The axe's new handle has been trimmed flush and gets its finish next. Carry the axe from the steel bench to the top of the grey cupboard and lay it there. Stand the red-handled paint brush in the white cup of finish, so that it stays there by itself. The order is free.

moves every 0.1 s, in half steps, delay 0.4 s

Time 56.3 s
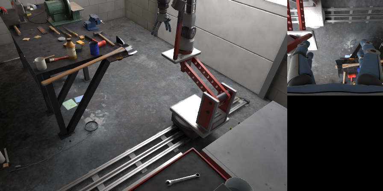C540 R538681663500600500418500443126t518426647i518574647m482574647r482426647e600611734

hold
B500502500
B500506500
B500512501
B500518501
B500525502
B500531502
B501537503
B501542503
B500548503
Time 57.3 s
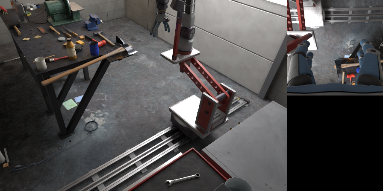C540 R535681660500600500418500443126t518426647i518574647m482574647r482426647e597611732

B500553503
B501558503
B502562504
B502565505
B501569505
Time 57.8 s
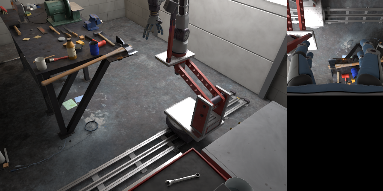C540 R520681648500600500419500442126t518426647i518574647m482574647r482426647e581611720

B501572505
B503575505
B503576505
B503578505
B503579505
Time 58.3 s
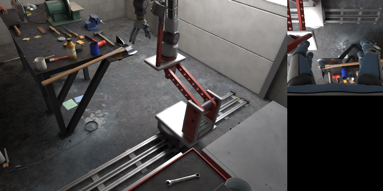C540 R494681628500600500419500441126t518426647i518574647m482574647r482426647e554611701

B504580505
B504580505
B504579505
B504578505
B505576505
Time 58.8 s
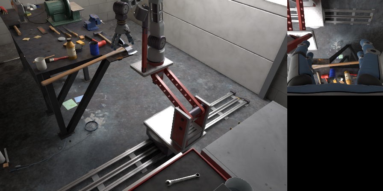C540 R463681605500600500420500439126t518426647i518574647m482574647r482426647e521611678

B505575505
B504572505
B505569505
B505565504
B505562504
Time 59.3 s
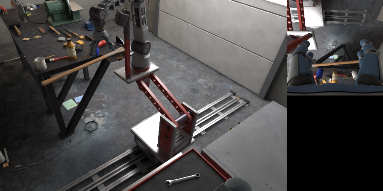C540 R431681580500600500422500438126t518426647i518574647m482574647r482426647e488611655

B504558504
B504553504
B504547503
B504542502
B503537502
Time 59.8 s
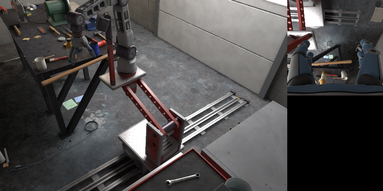C540 R403681558500600500423500437126t518426647i518574647m482574647r482426647e459611634

B503532502
B503525502
B502519501
B501512501
B501506501
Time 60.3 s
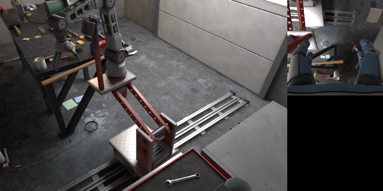C540 R385681545500600500423500436126t518426647i518574647m482574647r482426647e439611620

hold
hold
R489500510500504500500t500501500
R476498524500508500500t500504500i500496500m500496500r500504500
R461496543500512500500t500505500i500495500m500495500r500505500
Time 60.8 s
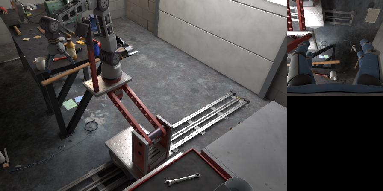C540 R377681538500600500423500436126t518426647i518574647m482574647r482426647e432611615

R453496556500514500500t500505500
R442498575500520500500t500504500i500496500m500496500r500504500
R438500589500524500500t500503500i500496500m500496500r500504500
R436504599501524502500t500502500i500496500m500496500r500504500
R438508602501526502500t500504500i500496500m500496500r500504500
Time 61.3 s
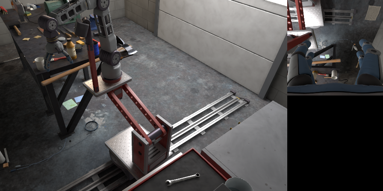C540 R373681543500600500421500439124t518430647i518570647m482570647r482430647e432611616

R442512605503526501500t500503500i500496500m500496500r500504500
R445518603502526499500t500504500i500496500m500496500r500504500
R446526600502526499500t500506500i500496500m500496500r500504500
R446534600501528502500t500504500i500495500m500495500r500505500
R445538598501528502500t500505500
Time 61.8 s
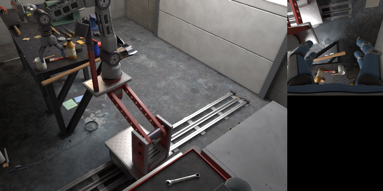C540 R359681562500600499411499454114t518435647i518564647m482564647r482436647e433610622

R444542597501530502500t500507500i500495500m500495500r500505500
R446548596503530501500t500508500
R448550595503530501500t500508500i500495500m500495500r500505500
R450554594503530501500t500506500
R450554594501532502500t500505500i500495500m500495500r500505500
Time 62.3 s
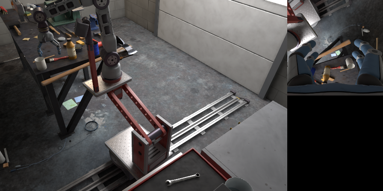C540 R344688591500600499402500478099t518442647i518557647m482557647r482443647e432610624

R454556594500534500500t500505500i500493500m500493500r500507500
R457556595500534500500t500505500i500495500m500495500r500505500
R460558596503534501500t500505500i500493500m500493500r500507500
R461558597503534501500t500505500
R465558597501536502500t500505500i500496500m500496500r500504500
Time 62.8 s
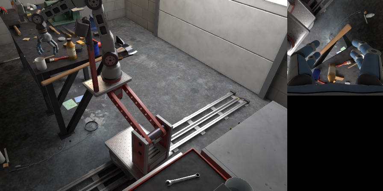C540 R331701615500600500400500505082t518453647i518552647m482552647r482448647e422611625

R469558597501536502500i500495500m500495500r500505500
R475558599503536501500t500505500i500495500m500495500r500505500
R476560601502538499500t500505500i500495500m500495500r500505500
R483560601500538500500i500495500m500495500r500505500
R487560601500538500500i500495500m500495500r500505500
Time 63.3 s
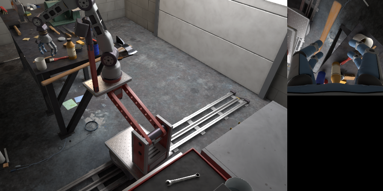C540 R322716640500600499406500535066t518461647i518543647m482543647r482457647e408615631

R495560602501538502500i500495500m500495500r500505500
R498562600503540501500t500505499i500494499m500494499r500506499
R505564597503540501500t500500499i500498500m500498500r500502500
R508566593502538499500t500499500
R510562580500534500500
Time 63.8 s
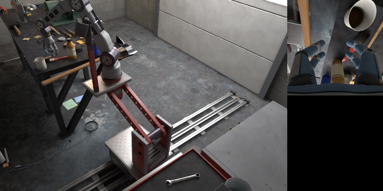C540 R317731665500600499423501563054t518467647i518537647m482537647r482463647e395621641

R511556564500530500500
R511544544501524502500
R509534529503516501500
R505518513503508501500
hold
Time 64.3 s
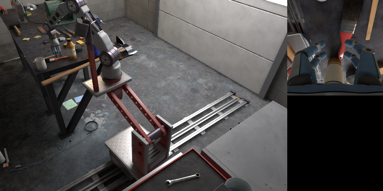C540 R318747689501600499448501585050t518467647i518533647m482533647r482467647e386629654

R500498500500500500500
R500498500
hold
R500502500
R496506502
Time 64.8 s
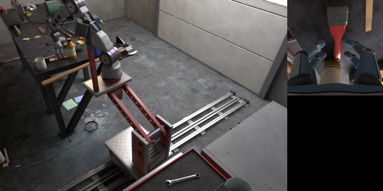C540 R320754696500600500459500591050t518467647i518533647m482533647r482467647e384632659

R495510503
R493510504
R495508503
R494508505500502500500
R494508505
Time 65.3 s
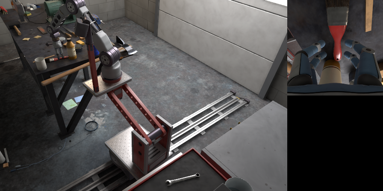C540 R320754696500600500459500591050t518467647i518533647m482533647r482467647e383632659

R493510504
R496510502t500504500i500496500m500496500r500504500
R498512501t500503499i500495499m500495499r500505499
R500512500t500509498i500487497m500487497r500513497
R500512500t500502500i500498500m500498500r500502500
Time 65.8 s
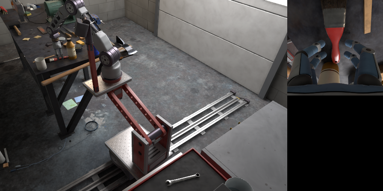C540 R318757697500600500460500592050t518467647i518533647m482533647r482467647e381634660

R500512500t500505500i500494499m500494499r500507499
R500512500t500498501i500504501m500504501r500496501
R500514500
R500512500i500504501m500504501
R500500500
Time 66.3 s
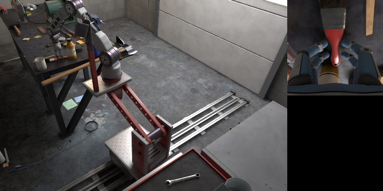C540 R318760697500600500460500592036t518473646i518525646m482525646r482475646e380635661

Ri500503501m500503501r500497501
Rt500499500i500503501m500503501
Rr500499500
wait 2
Rm500501500
Rt500503500i500498500m500498500r500503500
R500500500t500504499i500494499m500493499r500507499
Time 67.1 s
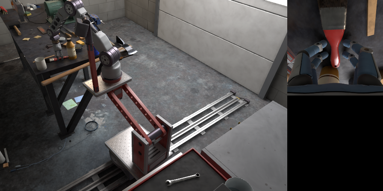C540 R318761697500600500460500592040t518472646i518527646m482528646r482472646e379636661

Rt500510497i500484496m500484496r500515496
Rt500516495i500475492m500476492r500523492
Rt500513497i500482494m500482494r500517495
Rt500512497i500484495r500516495
Rm500485495
Rt500512496i500483494m500484494r500516494
Ri500482493r500516494
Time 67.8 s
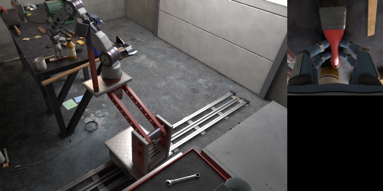C540 R318761697500600500460500592024t518478645i518519645m482518644r482480644e379636661

Rm500483493
Rt500512495i500481492m500482493r500517493
R498496501t500513495r500518493
R494484501503496496500
R487470500504492491500
R475452500507488487500
R463438499510486484500
R453424497512480480500
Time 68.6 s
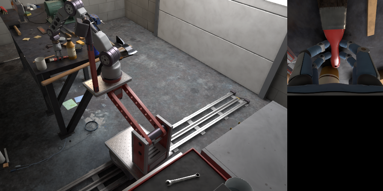C540 R318761697500600500460500592023t518479645i518519645m482518645r482481645e379636661

R446420496514478475500
R444418493517476473500
R445422490518476475500
R448426487519476476500
R451432483522478477500
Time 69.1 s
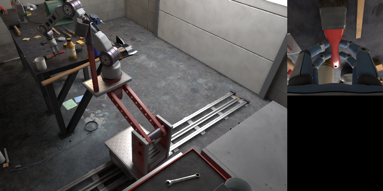C540 R311748697511599507450500586023t518479645i518519645m482518645r482481645e376637657

R455438478522478477500
R460440476522476477500
R465446476525476478500
R467446472526476480500
R470452468527478482500
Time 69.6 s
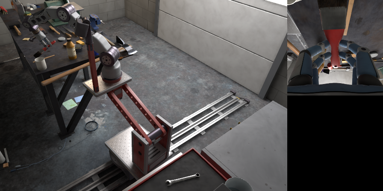C540 R298729695529592527433500574023t518479645i518519645m482518645r482481645e366644651

R475454466527478482500
R480458461527478482500
R483460459527476483500
R488466455528476485500
R494470454529476487500
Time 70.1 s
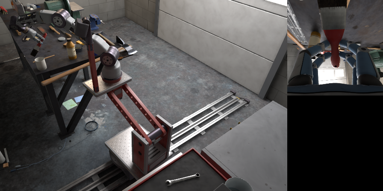C540 R290715690537579549420500560023t518479645i518519645m482518645r482481645e358650641

R498474454529478487500
R502478452530478489500
R507486449528478490500
R514488450529476491500
R518492452530478493500
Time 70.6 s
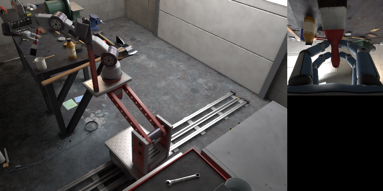C540 R285704680534557575409500541023t518479645i518519645m482518645r482481645e357650629

R521496453530478493500
R522498459527482495500
R521500467523484497500
R516500478517488498500
R511500483512492498500
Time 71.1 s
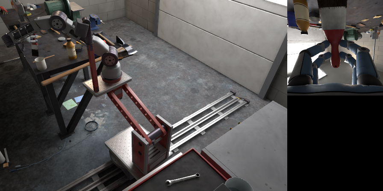C540 R287700668521533592402500522023t518479645i518519645m482518645r482481645e362645619

hold
hold
hold
R498506501
R496510502
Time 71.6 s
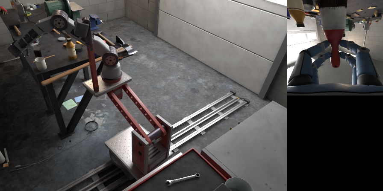C540 R291699660509515598400500509023t518479645i518519645m482518645r482481645e366642613

R493518504
R493522504500498500500
R493530504
R496532502
R498540501498500501500
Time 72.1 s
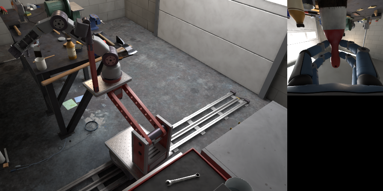C540 R291700660509514599400500509023t518479645i518519645m482518645r482481645e365642613

R501544502496500500500
R500548504493500499500
R500552504491500500500
R500554504492500502500
R499552503492500502500
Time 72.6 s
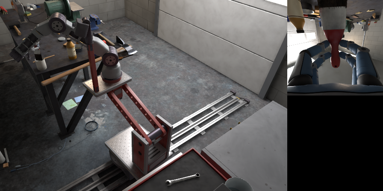C540 R289709661508515599400500508023t518479645i518519645m482518645r482481645e362646612

R501544502
R500536500496500500500
R500524500
R500514500t500510496i499485494m499486495r499513495
Rt500504499i500495499m500495499r500505499
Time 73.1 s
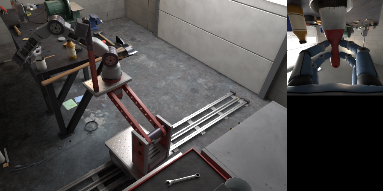C540 R290722662508521597400500508023t518479645i518519645m482518645r482481645e358650613

Rt500499500i500501500m500501500r500499500
R500500500
Rt500499500
Ri500501500m500501500r500499500
Rt500498500i500502500m500502500r500498500
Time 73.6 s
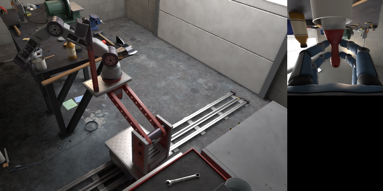C540 R290726662508522597400500508024t518479645i518519645m482519645r482481645e356652612

Rt500498500r500498500
Ri500503500m500503500r500497500
Rt500499501i500504501m500504501r500497501
Rt500498501m500504501r500497501
Ri500503501m500503501r500497501
